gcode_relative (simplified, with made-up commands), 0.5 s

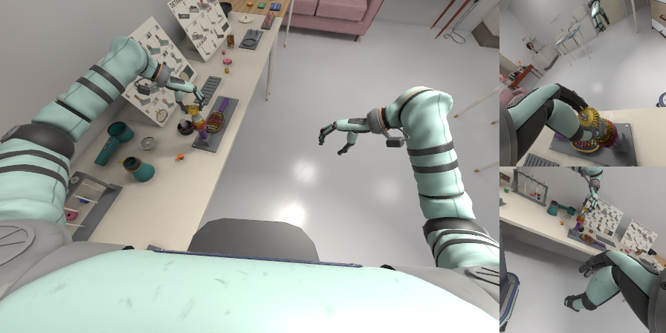R 402 -224 202, -22 16 -96, 57 82 1, 48, tips 13 9 104, 18 69 105, 3 70 105. L 528 230 207, -16 -9 -98, -41 91 -2, 36, tips 13 -13 105, 18 -61 105, 4 -62 106. Base. Camera 96 4 629, 46 3 -89, 7 -100 0

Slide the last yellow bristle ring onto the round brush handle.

T1 G91 G1 X0.0 Y0.0 Z0.0 A0.0 B0.0 C0.0 S48.2
T2 G91 G1 X0.3 Y-0.3 Z-21.2 A0.0 B0.0 C0.0 S21.3
T2 M100 (thumb) -1.1 10.3 3.7
T2 M100 (index) 0.6 -6.0 2.0
T2 M100 (middle) -0.3 -4.1 1.4
